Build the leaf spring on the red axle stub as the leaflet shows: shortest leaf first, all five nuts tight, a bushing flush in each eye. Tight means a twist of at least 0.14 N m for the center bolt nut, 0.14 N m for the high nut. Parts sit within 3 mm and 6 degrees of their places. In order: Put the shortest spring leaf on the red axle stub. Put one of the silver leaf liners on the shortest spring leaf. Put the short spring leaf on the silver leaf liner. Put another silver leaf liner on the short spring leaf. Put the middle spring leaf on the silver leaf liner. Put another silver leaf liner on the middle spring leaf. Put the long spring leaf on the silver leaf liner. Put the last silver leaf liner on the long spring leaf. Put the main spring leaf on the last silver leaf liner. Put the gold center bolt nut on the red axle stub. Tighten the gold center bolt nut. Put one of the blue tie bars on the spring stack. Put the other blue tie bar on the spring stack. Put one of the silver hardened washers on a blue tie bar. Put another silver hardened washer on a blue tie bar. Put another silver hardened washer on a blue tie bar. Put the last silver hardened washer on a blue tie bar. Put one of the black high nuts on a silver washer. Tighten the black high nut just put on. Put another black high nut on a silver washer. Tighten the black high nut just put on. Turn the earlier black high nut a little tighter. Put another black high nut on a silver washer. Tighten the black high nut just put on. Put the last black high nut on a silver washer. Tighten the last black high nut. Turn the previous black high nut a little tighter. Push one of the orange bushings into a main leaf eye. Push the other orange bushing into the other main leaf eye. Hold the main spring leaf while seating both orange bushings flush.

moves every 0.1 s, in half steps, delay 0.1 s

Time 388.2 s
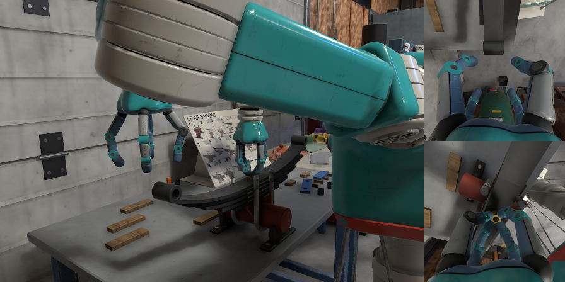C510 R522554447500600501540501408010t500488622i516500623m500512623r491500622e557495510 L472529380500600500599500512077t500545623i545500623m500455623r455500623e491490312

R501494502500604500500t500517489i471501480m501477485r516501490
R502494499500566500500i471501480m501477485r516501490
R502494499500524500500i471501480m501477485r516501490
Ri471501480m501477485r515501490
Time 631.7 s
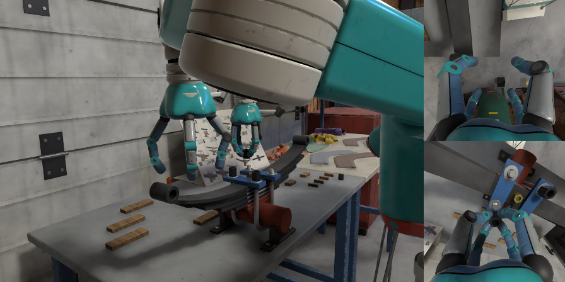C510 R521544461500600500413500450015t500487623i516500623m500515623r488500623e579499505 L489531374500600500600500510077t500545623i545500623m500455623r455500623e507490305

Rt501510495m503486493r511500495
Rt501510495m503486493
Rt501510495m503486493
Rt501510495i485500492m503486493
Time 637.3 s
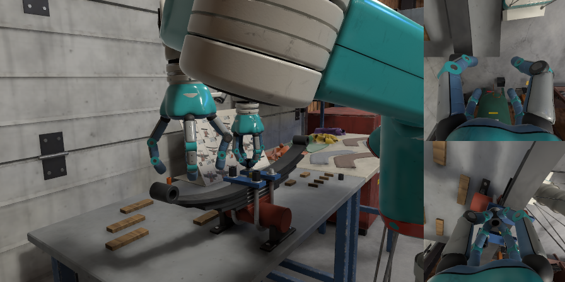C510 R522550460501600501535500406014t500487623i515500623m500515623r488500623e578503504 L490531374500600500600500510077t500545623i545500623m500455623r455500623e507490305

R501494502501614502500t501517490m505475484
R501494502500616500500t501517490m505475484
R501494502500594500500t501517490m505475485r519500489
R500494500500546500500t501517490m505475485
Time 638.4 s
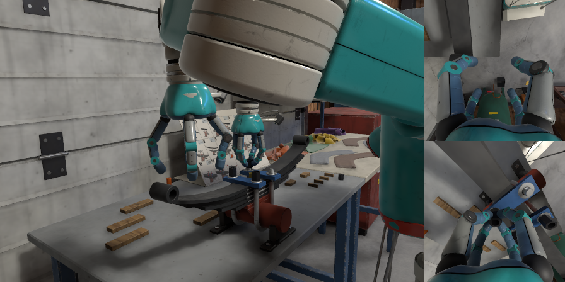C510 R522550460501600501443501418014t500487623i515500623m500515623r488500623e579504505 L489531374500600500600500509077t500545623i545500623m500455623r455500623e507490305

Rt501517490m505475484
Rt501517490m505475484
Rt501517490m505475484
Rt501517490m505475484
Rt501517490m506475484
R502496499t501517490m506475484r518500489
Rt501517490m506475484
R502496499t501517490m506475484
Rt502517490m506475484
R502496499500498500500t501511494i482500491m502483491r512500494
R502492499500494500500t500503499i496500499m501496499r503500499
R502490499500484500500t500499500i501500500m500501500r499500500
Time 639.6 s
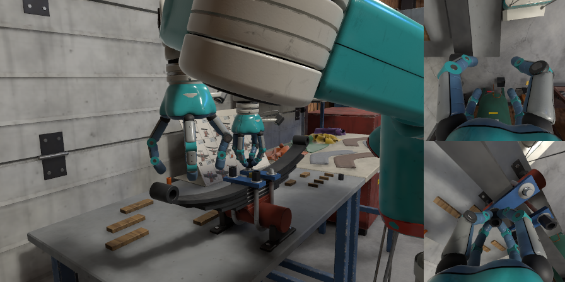C510 R522550460501600501443501418015t500487623i515500623m500515623r488500623e579504505 L489531374500600500600500510077t500545623i545500623m500455623r455500623e507490305

R502490499500464500500t500498500i502500500m500502500r498500500
R502492499500444500500t500497499i503500499m500503499r497500499
R502496496500416500500t500495499i504500499m500505499r494500499
R503498495500396500500t500494500i506500499r492500499
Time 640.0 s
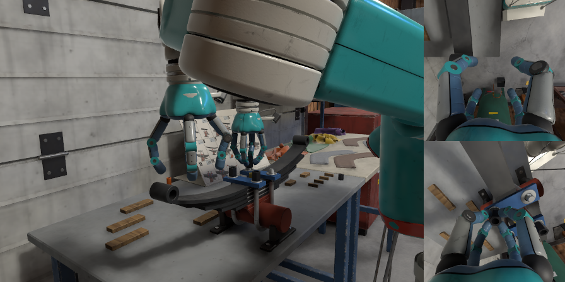C510 R522549460501600501467501406020t500484623i519500624m500517623r485500623e579503505 L489531374500600500600500510077t500545623i545500623m500455623r455500623e507490305

R502498496500388500500i503500500m500503500
R502498499498386501500i501500500r497500500
R502498499498388501500r499500501
R503496500500388500500
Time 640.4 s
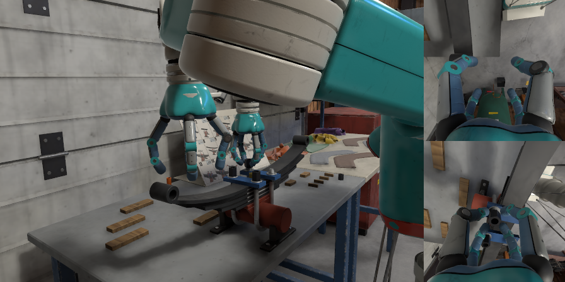C510 R522550460501600501547500412029t500479623i523500623m500521623r478500623e578503504 L489531374500600500600500510077t500545623i545500623m500455623r455500623e507490305

R503496500500386500500
R502496499500386500500
R502496499500386500500
R502496499498386501500
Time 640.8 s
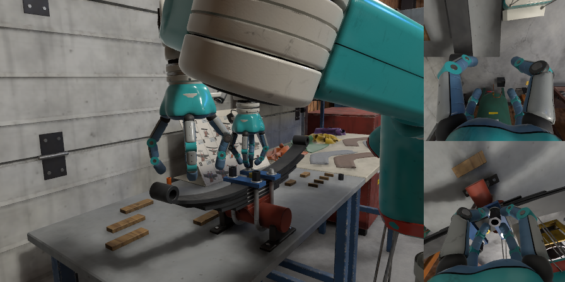C510 R522550460501600501598499479030t500478623i522500623m500521623r478500623e578502504 L489531374500600500600500509077t500545623i545500623m500455623r455500623e507490305

R502498499498388501500
R500498500500388500500
R500496500500386500500
R502496499500386500500
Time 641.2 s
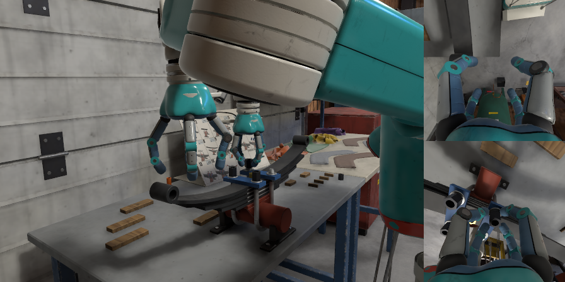C510 R522550460501600501580499561030t500478623i522500623m500521623r478500623e578502505 L489531374500600500600500509077t500545623i545500623m500455623r455500623e507490305

R503498500500386500500
R503498500500386500500e501508502
R502496499498386501500
R502496499500386500500
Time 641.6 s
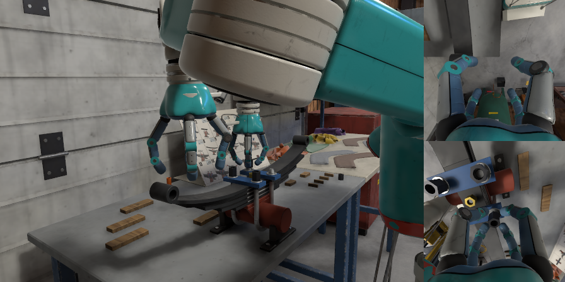C510 R522550460501600501505499600030t500478623i522500623m500521623r478500623e579503505 L489531374500600500600500510077t500545623i545500623m500455623r455500623e507490305

R502496499500386500500
R502498499499386498500
R500498500500388500500
R502496499500388500500
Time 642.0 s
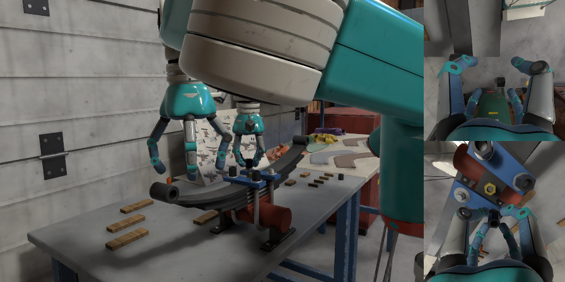C510 R522550460501600501427500568030t500478623i522500623m500521623r478500623e579503505 L489531374500600500600500509077t500545623i545500623m500455623r455500623e507490305

R502496499500386500500
R502498499500386500500
R502498499500386500500
R502496499500400500500
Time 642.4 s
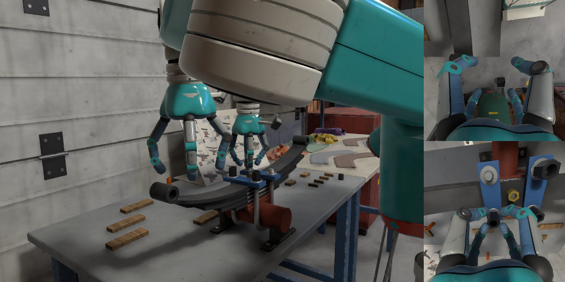C510 R522551460500600501401501489030t500478623i522500623m500521623r478500623e579502505 L489531374500600500600500510077t500545623i545500623m500455623r455500623e507490305

R502496499500444500500
R502496499500484500500
hold
hold
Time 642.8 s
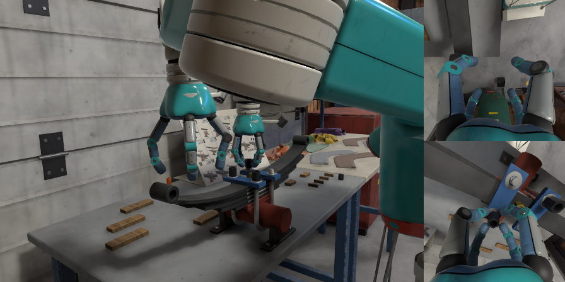C510 R522551460500600501416501445030t500478623i522500623m500521623r478500623e579502505 L489531374500600500600500510077t500545623i545500623m500455623r455500623e507490305

R502496499500502500500t500505500i496500501m500496501r506500500
R503496500500506500500
R501496502500514500500t500505500i495500500m500495500r506500500
R500496500500528500500t500505500i494500500m500494500r506500500
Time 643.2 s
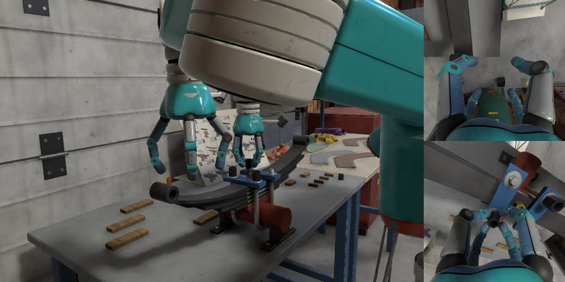C510 R522550460500600501414501450022t500483623i519500624m500518624r483500624e579502505 L489531374500600500600500509077t500545623i545500623m500455623r455500623e507490305

R502496499500564500500t500505500i494500500m500494500r506500500
R502496499500600500500t500500499i494500500m500494500r502500500
R502498499500614500500i499500499r501500499e500508500
R502498499500616500500t500509496i489500495m500490495r513500494
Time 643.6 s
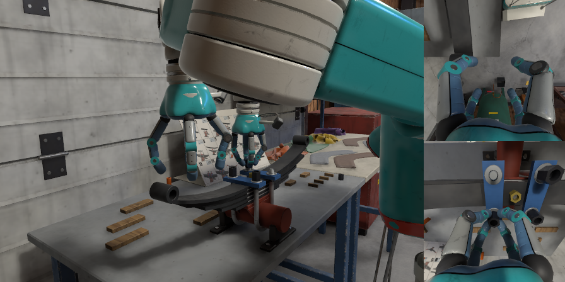C510 R522550460501600501400501502017t500484624i516500625m500514624r484500625e579502505 L489531374500600500600500510077t500545623i545500623m500455623r455500623e507490305

R503498497500616500500t500516493i481500489m500482489r522500488
R503496497500616500500t500519490i475500484m500476483r528500482
R502496496500616500500
R502496496500616500500
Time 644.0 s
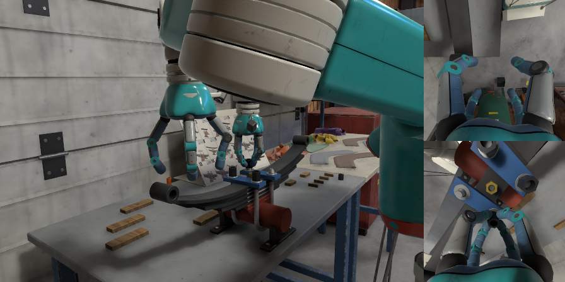C510 R522551460501600501439500579013t500486623i514500623m500512623r486500624e579503505 L489531374500600500600500510077t500545623i545500623m500455623r455500623e507490305

R502496496501616502500r526500483
R502496496501616502500
R502496496500616500500
R501496494500616500500
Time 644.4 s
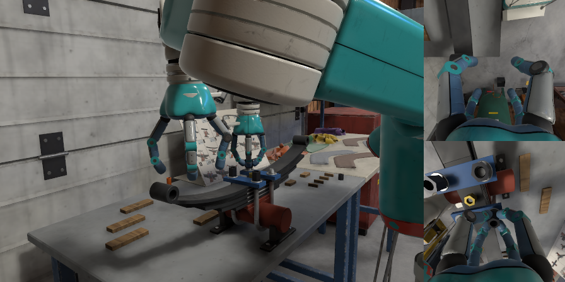C510 R522551460501600501522499598013t500486623i514500623m500512623r486500624e579503505 L489531374500600500600500510077t500545623i545500623m500455623r455500623e507490305

R501496494500616500500e496510495
R499496496501616502500
R499496496501616502500
R499496496501616502500
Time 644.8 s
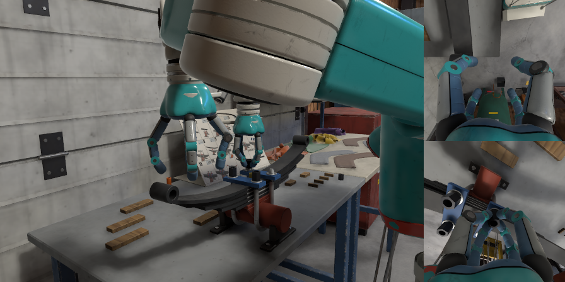C510 R523551460501600501590499544013t500486623i514500623m500513623r486500624e579504505 L490531374500600500600500510077t500545623i545500623m500455623r455500623e507490305

R499496496500616500500
R497496497500616500500
R497496497500616500500
R497496497501618502500
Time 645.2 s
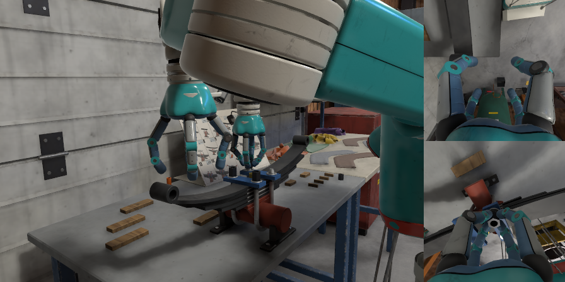C510 R523551460501600501591500459013t500486623i514500623m500513623r486500624e579504505 L490531374500600500600500510077t500545623i545500623m500455623r455500623e507490305

R499496498501616502500
R499496498500616500500
R499496498500616500500
R499496498500618500500
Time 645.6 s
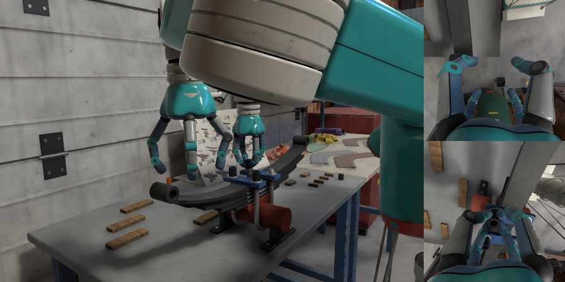C510 R523551460501600501514501401013t500486623i514500623m500512623r486500624e579504505 L490531374500600500600500510077t500545623i545500623m500455623r455500623e507490305

R499496498500616500500
R500496500500608500500
R500494500500568500500
Rt500515492i479499488m499480488r523499487
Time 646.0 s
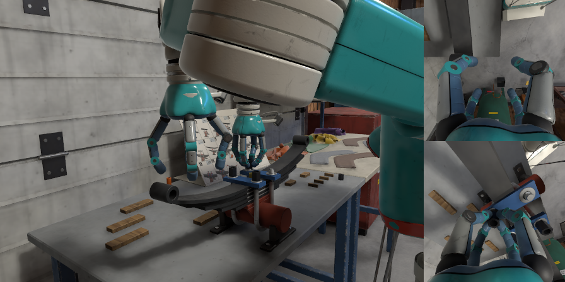C510 R522551460501600501445501417013t500486623i514500623m500512623r486500624e579504505 L489531374500600500600500510077t500545623i545500623m500455623r455500623e507490305

Rt500513494i483499490m499483490r520499489
R500496500500500500500i483498490m499483490r520499489
Rt500510495i486499493m499487493r515499492
R502496499500494500500t500504498i495500498m500496498r505500498
R502496499500486500500t500499500i501500500m500501500r499500500
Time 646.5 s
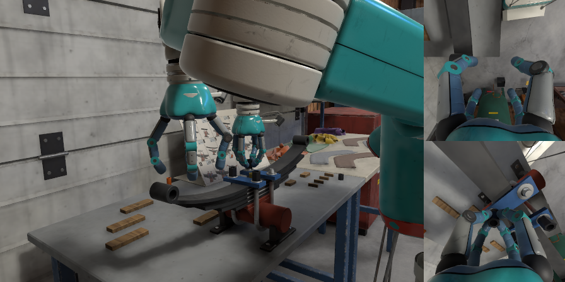C510 R522551460501600501444501417014t500485624i515500623m500513623r486500624e578504505 L490531374500600500600500510077t500545623i545500623m500455623r455500623e507490305

R502496499500468500500t500498500i502500500m500502500r498500500
R502496499500448500500t500497500i503500500m500503500r497500500
R502496499500422500500t500496499i504500499m500504499r496500499
R503496500500400500500t500494499i505500499m500507499r494500499e500506500
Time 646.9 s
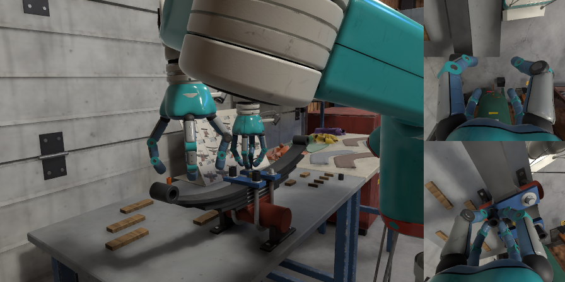C510 R522551460501600501472501404021t500482624i518500624m500516623r483500624e578504504 L489531374500600500600500510077t500545623i545500623m500455623r455500623e507490305

R503496500498388501500i504500500m500506500
R502498499498386501500t500499500r497500500
R502496499500388500500r499500500
R502496499500386500500
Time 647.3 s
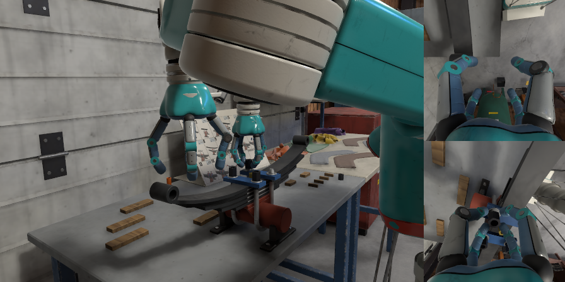C510 R522551460500600501553500415031t500477623i522500623m500521623r478500623e579504505 L489531374500600500600500510077t500545623i545500623m500455623r455500623e507490305

R502496499500386500500
R500496500500386500500
R502496499500386500500
R502496499500386500500
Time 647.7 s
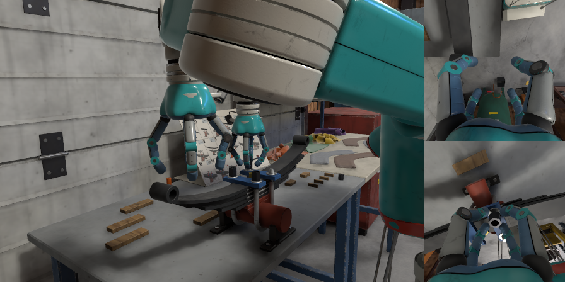C510 R522551460501600501599499486030t500478623i522500623m500522623r478500623e578503505 L489531374500600500600500510077t500545623i545500623m500455623r455500623e507490305

R503496500498386501500
R503496500498388501500
R502498499500388500500
R500496500500386500500
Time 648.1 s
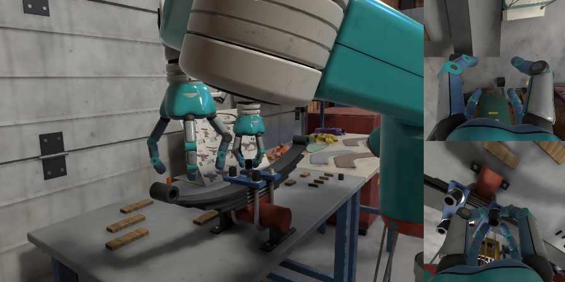C510 R523551460500600501575499566030t500478623i522500623m500522623r478500623e579503505 L489531374500600500600500510077t500545623i545500623m500455623r455500623e507490305

R502496499500386500500
R502496499500388500500
R502496499500386500500
R502496499500386500500
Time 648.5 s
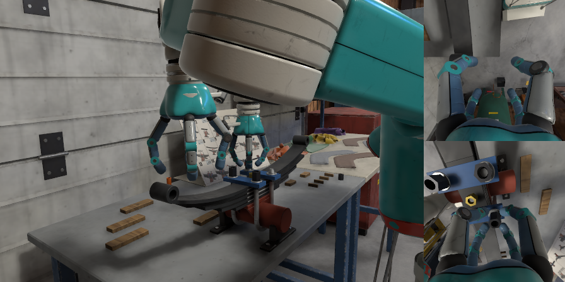C510 R522551460500600501487499599030t500478623i522500623m500522623r478500623e579502505 L489531374500600500600500510077t500545623i545500623m500455623r455500623e507490305

R500496500499386498500e499508498
R500496500499386498500
R502496499498386501500
R502494499498386501500
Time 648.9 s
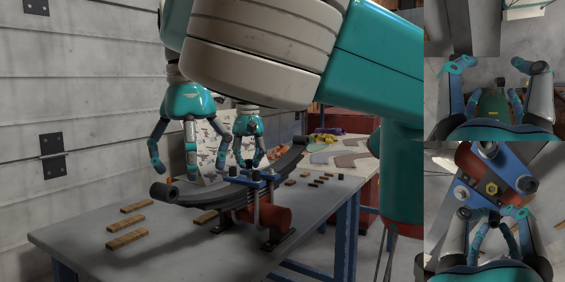C510 R522551460501600501423500563030t500478623i522500623m500522623r478500623e578503505 L489531374500600500600500509077t500545623i545500623m500455623r455500623e507491305

R503496500500386500500
R502498499500386500500
R502498499500386500500
R502496499500394500500
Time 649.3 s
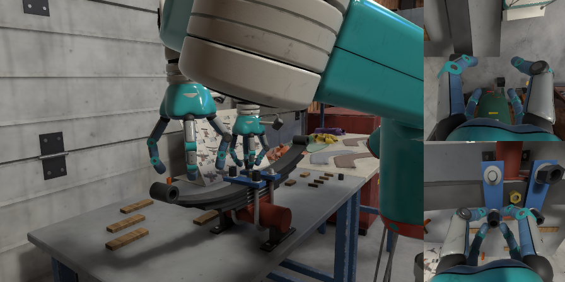C510 R522551460501600501402501481030t500478623i522500623m500522623r478500623e579503505 L489531374500600500600500510077t500545623i545500623m500455623r455500623e507490305

R502496499500434500500
hold
hold
hold
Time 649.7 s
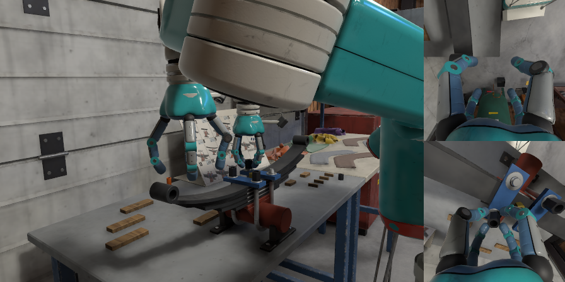C510 R522551460501600501417501445030t500478623i522500623m500522623r478500623e579503505 L489531374500600500600500510077t500545623i545500623m500455623r455500623e507490305

R502496499500502500500t500505500i495500500m500495500r505500500
R502496499500506500500
R502496499500514500500t500505500i494500500m500495500r505500500
R502496499500528500500t500505500i494500500m500495500r505500500
R502496499500564500500t500500499i494500500m500495500r505500500
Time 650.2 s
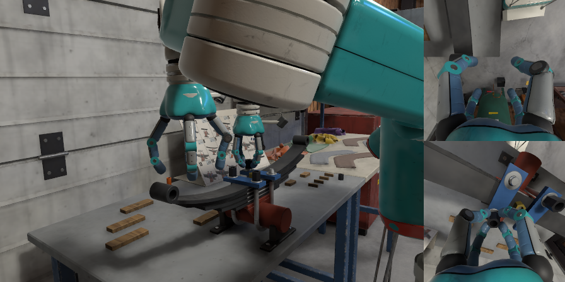C510 R522551460501600501414501449022t500483623i518500623m500518623r482500623e579503505 L489531374500600500600500510077t500545623i545500623m500455623r455500623e507490305

R502496499501598502500i494500500m500494500r505500500
R502496499501614502500t500499499m500499499r500500499
R503496500500616500500t500508498i490500495m500490495r511500495
R503498500500616500500t500514494i482500488m500481488r520500488
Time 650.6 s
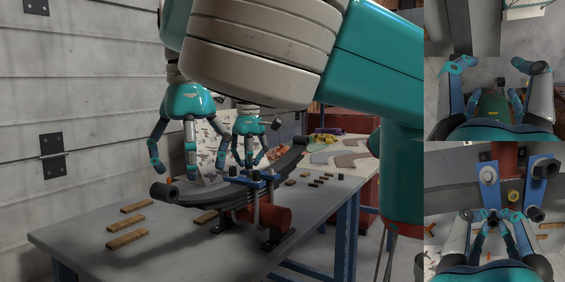C510 R522551460500600501401500512019t500483623i514500625m500515624r484500624e579502505 L489531374500600500600500510077t500545623i545500623m500455623r455500623e507490305

R503498500500616500500t500518491i475500483m500474484r526500484e500508500
R503496500500618500500t500516491m500475484
R502496499500616500500i476500484
R503496497500616500500
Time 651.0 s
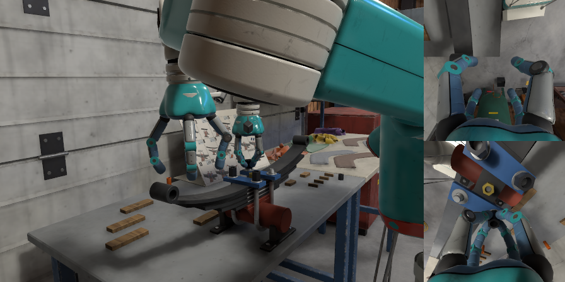C510 R522551460500600501447500585014t500486622i512500623m500514623r485500623e579503505 L489531374500600500600500510077t500545623i545500623m500455623r455500623e507490305

R503494497500616500500
R503496497500616500500
R503496497500616500500
R502494496500618500500
